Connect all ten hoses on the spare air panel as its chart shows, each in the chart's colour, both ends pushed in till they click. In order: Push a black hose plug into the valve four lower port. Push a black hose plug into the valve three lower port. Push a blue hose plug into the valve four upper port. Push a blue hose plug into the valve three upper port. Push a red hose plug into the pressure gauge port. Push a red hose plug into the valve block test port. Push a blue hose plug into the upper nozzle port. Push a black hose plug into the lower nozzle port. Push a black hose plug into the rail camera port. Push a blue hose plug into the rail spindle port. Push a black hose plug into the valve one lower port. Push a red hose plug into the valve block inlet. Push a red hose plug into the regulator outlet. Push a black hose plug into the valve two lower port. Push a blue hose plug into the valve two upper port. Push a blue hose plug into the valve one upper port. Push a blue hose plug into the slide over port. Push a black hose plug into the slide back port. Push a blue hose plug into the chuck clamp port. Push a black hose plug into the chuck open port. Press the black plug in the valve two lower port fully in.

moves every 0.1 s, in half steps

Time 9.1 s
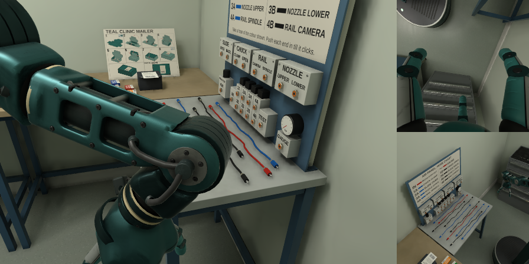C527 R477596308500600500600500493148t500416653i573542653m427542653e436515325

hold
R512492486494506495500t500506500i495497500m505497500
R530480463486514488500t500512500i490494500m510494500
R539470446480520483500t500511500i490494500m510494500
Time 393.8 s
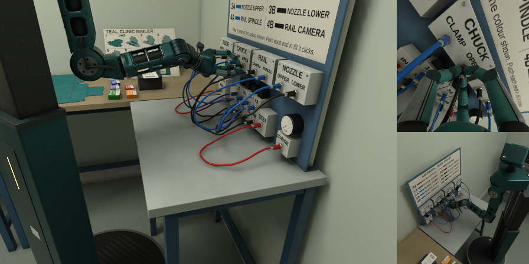C527 R530559490595514527530450419007t500489653i509505652m489507652e418547441

hold
Rm530482477
hold
Rm530482477
hold
R500500500
R501498502498504507500
R504496505495510514500
R509496506497508512500
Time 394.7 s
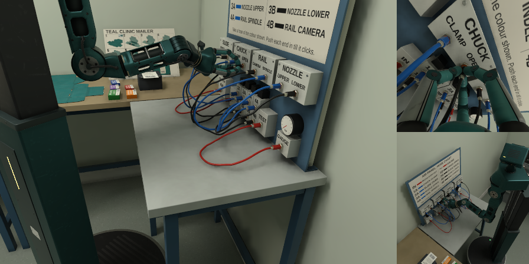C527 R531559490595518524530450418006t500489652i509505652m489507652e418547441

R516498505t500526483i472484476m531481475
R525500506t500529480i469482471m534479470
R530500507t500531478i466480467m537477466
R534500509t500532477i465480466m538477464
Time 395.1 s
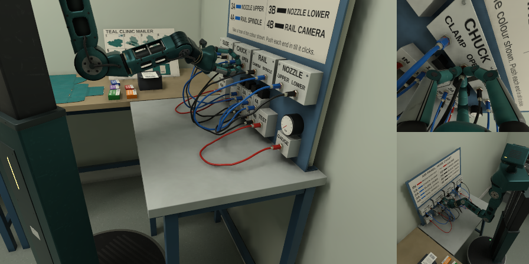C527 R531558490595521522530451418006t500489652i509505651m489506652e421547442

R537500510i465480466
R530500507
hold
hold
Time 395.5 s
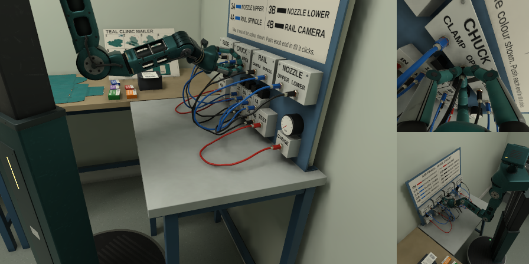C527 R532558491595522522530451418006t500489652i509505651m489506652e422547443

R528500507
R518500504
R508500501
R502500499
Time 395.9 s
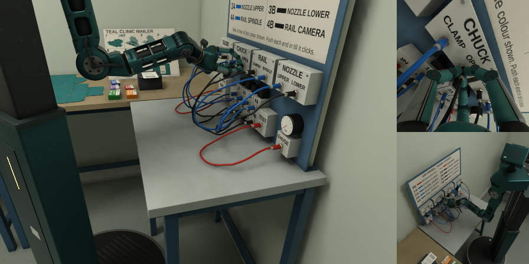C527 R532558490595521522530451418006t500489652i509505651m489506652e421547442

R493500498
R493500498
Rt500529480i467481470m536479469
Rt500532476i464479465m539478463
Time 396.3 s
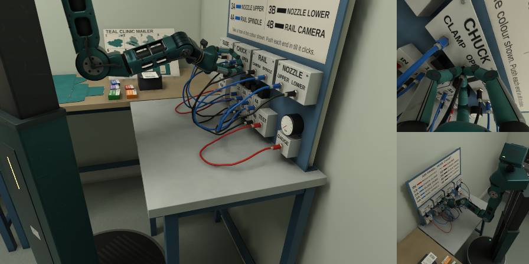C527 R532558490595521522530451418006t500489652i509505651m489506652e420547442

hold
Rt500525484i471483476m532482475
R497500500t500509496i489494494m512493494
R500500500t500499500i501500500m500500501
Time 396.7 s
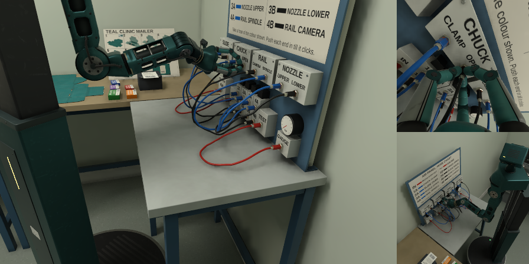C527 R532558490595521522530451418008t500488653i510506652m488507653e420547442

Rt500499500m499500500
Rt500499499i501501499m499501499
Rt500499499i501501499m499501499
R500500500t500495499i505503499m496502499
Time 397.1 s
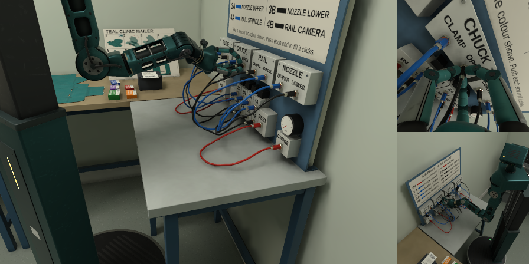C527 R532559490595521522530451418013t500486652i512507651m486508652e420547442

R486498495t500491500i509505501m492504500
R474494492500498497500m494503500
R462490489i504502501
R455484486500496497500
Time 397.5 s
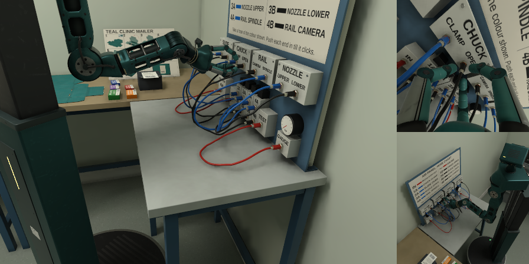C527 R526557489595520523530451418029t500477652i519511652m480512652e416547440

R448474487500496500500
R443462488498496501500
R436454495495498506500
R431450504491500514500t500502500i498499500m502499500
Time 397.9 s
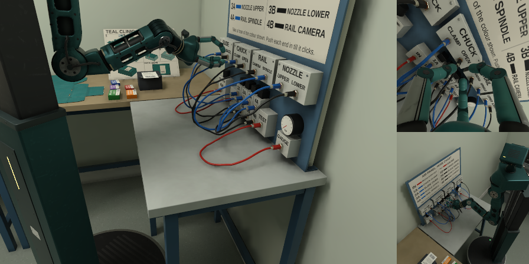C527 R513549487594523525534450420029t500477652i519511652m480512652e407547437

R427458520487506522500t500504500i496498500m504498500
R428472534485512526500t500504500
R434488549482516526500t500504500i496498500m504498500
R440504560484520525500t500504500i496498500m504498500
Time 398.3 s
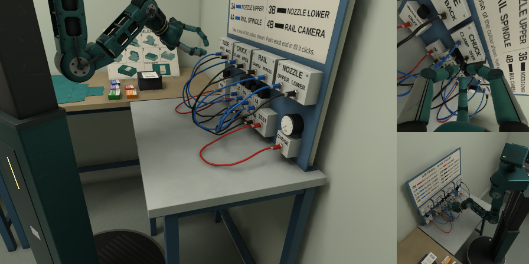C527 R499545494590542513536447423019t500482652i515509652m484509652e410547436

R454524565484524522500t500503499i496498498m504497498
R467544562484524519500t500512494i484491491m516491491
R487564550486522515500t500502500i497498499m503498499
R505576534491518512500t500507497i491495495m509495495
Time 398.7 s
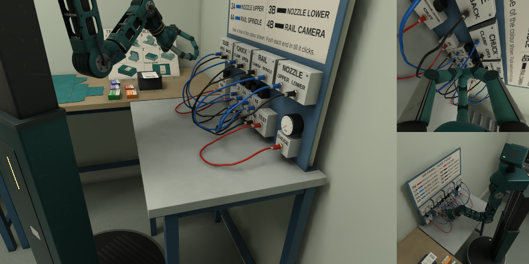C527 R493555505584553493530443423002t500489650i507504649m492505649e419547445

R519580518496514508500t500495503i506504504m494503504
R523576510500510507500
R527570502502506506500
R527562500504504505500
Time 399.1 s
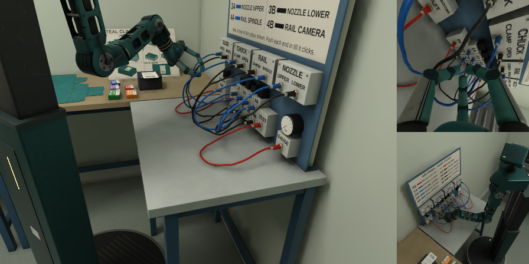C527 R498571507581557487527444422012t500485652i512507652m488507652e421547448

R528556497
R526552495502500503500
R527546492
R526540491
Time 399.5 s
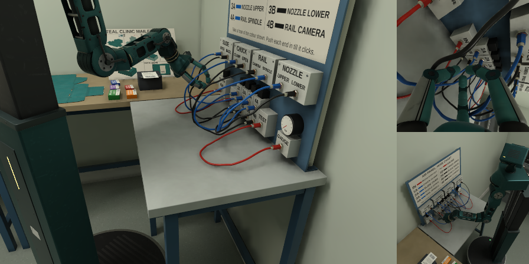C527 R504581506580558487527445421013t500485652i513507652m487507652e421547448

R524536492500498500500
R524532492497498500500
R522528493497496500500
R521526492496496498500
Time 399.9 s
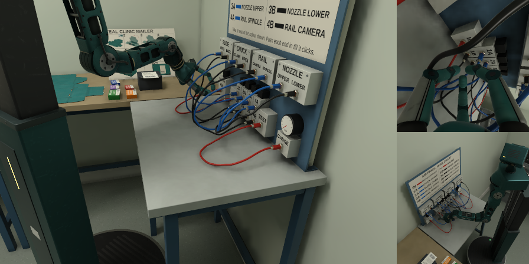C527 R509588504581558488528444422013t500485652i513507652m487507652e423546448

R520524490496496498500
R518520491496496498500
R517518492496496498500
R517516492495498496500
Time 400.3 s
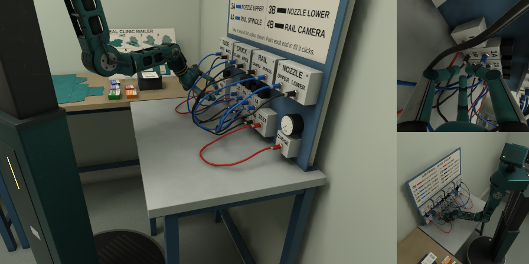C527 R513592502582556488529441424013t500485652i513507652m487507652e424546449

hold
R504502499
R500500500
Rt500501501
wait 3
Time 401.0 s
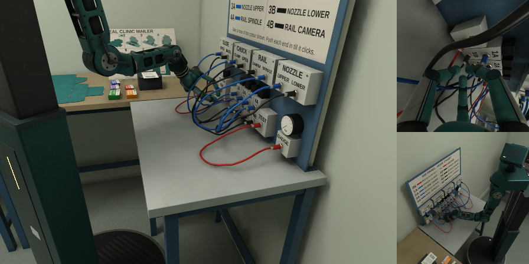C527 R514593502582555488529440425012t500486653i513507652m487507652e425546449

R506506498497498500500
R514512495496496498500t500498499i502501500m498501500
R520516493495494496500t500492499i505503500m495503500
R521518492492494496500t500491499
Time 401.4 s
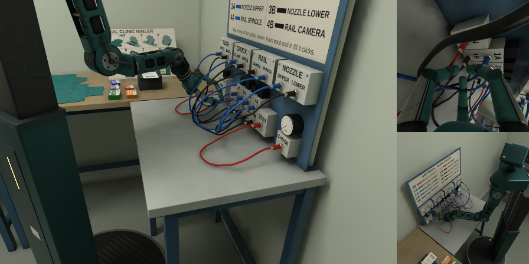C527 R517595501584553488530438428020t500481652i515509652m484509652e426546450

R521516492491494494500t500493500
R521516492491494494500t500496500
R521514492491494494500
R520512493492494496500t500499500
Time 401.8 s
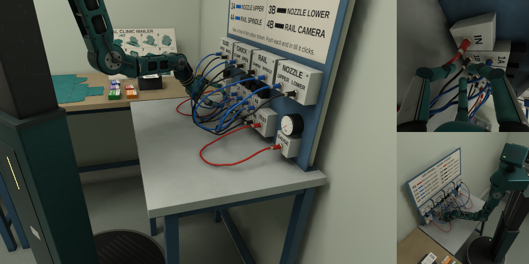C527 R521598499586549488530432434026t500476652i518510652m482510652e428546451

R520512493492494496500t500501500
R520512493492496496500m499501500
R517510492492496496500t500502501
R518508494494496495500
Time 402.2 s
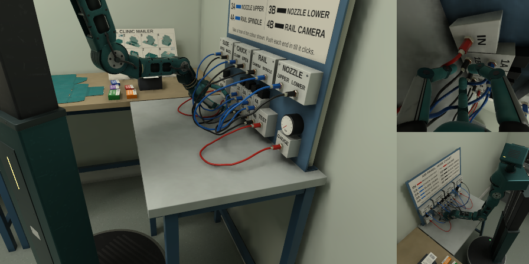C527 R524600498588546489530427439025t500478652i518510652m482510652e430545452

R516508495495494496500t500501501m499501501
R514508495495496496500t500501500
R509506496
hold
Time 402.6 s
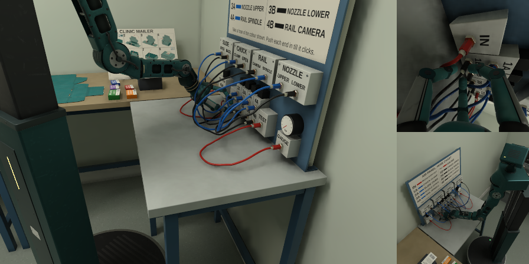C527 R527601497589544489530425441024t500479653i518510652m482510652e431545453

Rm499501501
Rt500503500i498499500m502499500
Rt500505500i496498500m504497500
Rt500505500i496498500m505497500
Rt500505500i496498500m505497500
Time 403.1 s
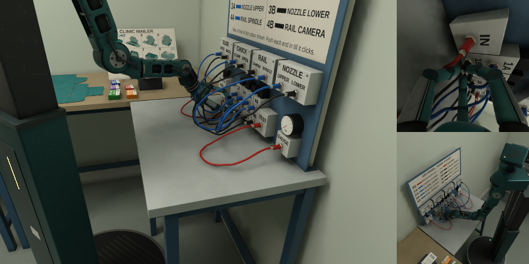C527 R527601497589544489530425441015t500484652i514508652m486508653e431545453

Rt500505500i496498500m505497500
Rt500505500i498499500m505497500
Rt500500499i500500499m505497500
Rt500499499i500500499m506497499
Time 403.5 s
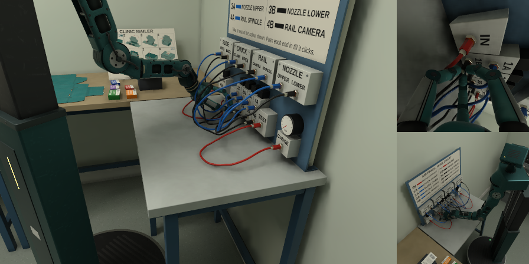C527 R527601497589544489530425441010t500487653i514508653m490506654e431545453

Rt500509496i490494495m510494494
Rt500522489i474485483m524486481
Rt500531479i463479468m535480465
R503502500t500533476i461478464m538478461
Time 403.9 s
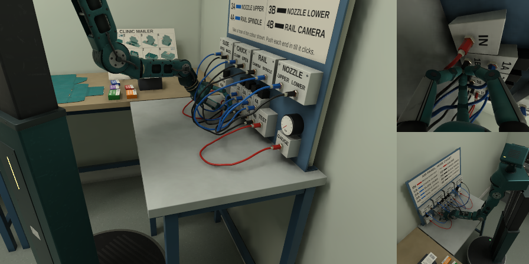C527 R526601497590543490530425441005t500489652i510506651m492505653e431545453

hold
hold
Rt500532477i465480466m537479462
Rt500529481i472484475m533481468
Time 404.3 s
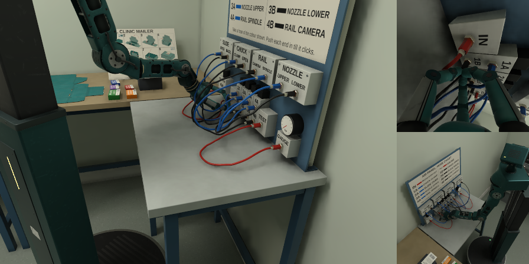C527 R526601497590543490530425441000t500489652i505503648m492504652e431545453

Rt500525484i477487481m529483474
Rt500522488i481489486m525485479
Rt500518491i486492490m521488484
R510506500t500514493i490494494m516491488
R514504502t500510496i495497498m511494493
R520504503t500506498i500500501m506496496
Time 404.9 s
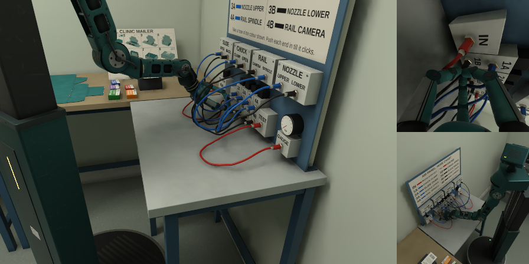C527 R526601497589544490530425441002t500488653i505503648m491505653e431545453

R524504505
R526504505
R526504505
R526504505
